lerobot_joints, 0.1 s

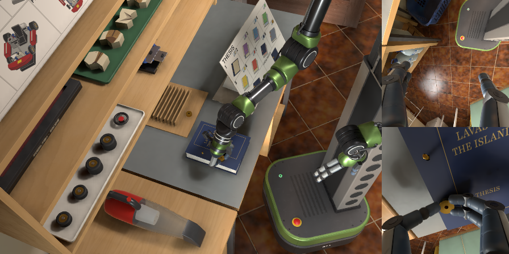R joints -30 10 74 9 -47 165, 512 36 49, -2 -3 -100, -76 -64 3, 13, tips 0 -16 128, 12 14 129, -12 14 129. L joints 1 -51 132 0 -105 1, 137 223 118, 28 1 -96, -96 -3 -28, 126, tips 0 75 145, 12 -74 147, -12 -74 147. Torso joints 816. Base. Camera 670 799 1485, -4 -55 -84, -98 19 -8
{"right_j1.pos": -29.5, "right_j2.pos": 10.0, "right_j3.pos": 74.5, "right_j4.pos": 8.6, "right_j5.pos": -47.1, "right_j6.pos": 165.5, "right_grip.pos": 10, "right_thumb_x.pos": 0.0, "right_thumb_y.pos": -15.9, "right_thumb_z.pos": 128.2, "right_index_x.pos": 11.5, "right_index_y.pos": 13.7, "right_index_z.pos": 129.3, "right_middle_x.pos": -11.5, "right_middle_y.pos": 14.1, "right_middle_z.pos": 129.4, "left_j1.pos": 1.2, "left_j2.pos": -51.4, "left_j3.pos": 132.2, "left_j4.pos": 0.2, "left_j5.pos": -104.6, "left_j6.pos": 0.7, "left_grip.pos": 100, "left_thumb_x.pos": 0.0, "left_thumb_y.pos": 75.2, "left_thumb_z.pos": 145.4, "left_index_x.pos": 11.5, "left_index_y.pos": -74.1, "left_index_z.pos": 146.5, "left_middle_x.pos": -11.5, "left_middle_y.pos": -74.1, "left_middle_z.pos": 146.5, "t1.pos": 816.3, "forward.pos": 0.0, "left.pos": 0.0, "turn_left.pos": 0.0}

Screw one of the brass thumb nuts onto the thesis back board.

{"right_j1.pos": -29.0, "right_j2.pos": 10.0, "right_j3.pos": 74.8, "right_j4.pos": 11.0, "right_j5.pos": -47.9, "right_j6.pos": 161.8, "right_grip.pos": 0, "right_thumb_x.pos": 0.0, "right_thumb_y.pos": -12.9, "right_thumb_z.pos": 126.2, "right_index_x.pos": 11.5, "right_index_y.pos": 10.7, "right_index_z.pos": 128.3, "right_middle_x.pos": -11.5, "right_middle_y.pos": 10.2, "right_middle_z.pos": 127.9, "left_j1.pos": 1.1, "left_j2.pos": -51.4, "left_j3.pos": 132.2, "left_j4.pos": 0.2, "left_j5.pos": -104.6, "left_j6.pos": 0.8, "left_grip.pos": 100, "left_thumb_x.pos": 0.0, "left_thumb_y.pos": 75.2, "left_thumb_z.pos": 145.4, "left_index_x.pos": 11.5, "left_index_y.pos": -74.1, "left_index_z.pos": 146.5, "left_middle_x.pos": -11.5, "left_middle_y.pos": -74.1, "left_middle_z.pos": 146.5, "t1.pos": 816.2, "forward.pos": 0.0, "left.pos": 0.1, "turn_left.pos": 0.0}
